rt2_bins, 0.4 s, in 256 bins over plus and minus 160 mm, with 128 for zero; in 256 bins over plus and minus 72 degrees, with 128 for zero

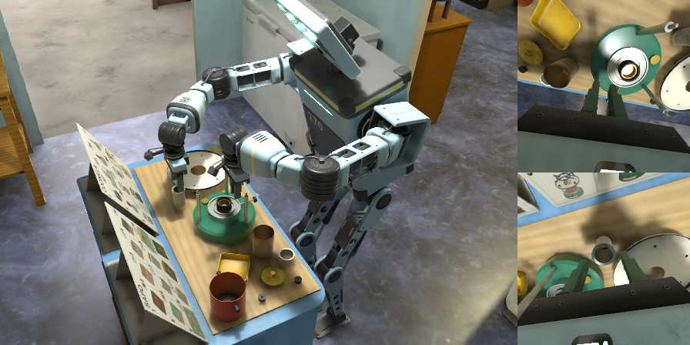R 598 -138 129, 0 0 -100, -1 -100 0, 60. L 466 65 198, 0 0 -100, 1 -100 0, 17. Base. Camera 937 1118 1247, -36 -68 -64, -89 45 2

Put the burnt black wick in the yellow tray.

0 128 128 128 128 128 128 117 138 99 89 128 128 128 215 128 128 128
